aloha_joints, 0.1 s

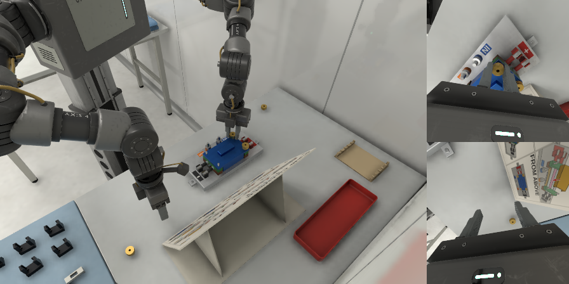R joints 94 36 -120 97 -63 0 -90, 521 -300 122, 0 0 -100, 87 -49 0, 71. L joints 84 6 -112 76 -67 -1 83, 544 81 79, 0 0 -100, 98 21 0, 22. Torso joints 882. Base. Camera 873 -543 797, -38 57 -73, 85 53 -2
[1.469, 0.109, -1.954, 1.333, -1.164, -0.012, 1.452, 0.20, 1.644, 0.636, -2.089, 1.700, -1.093, -0.001, -1.577, 0.64, 0.882, 0.000, 0.000, 0.000]

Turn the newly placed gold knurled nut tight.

[1.516, 0.087, -2.061, 1.349, -1.074, 0.048, 1.029, 0.00, 1.642, 0.635, -2.090, 1.696, -1.091, -0.002, -1.579, 0.64, 0.883, 0.000, 0.000, 0.000]
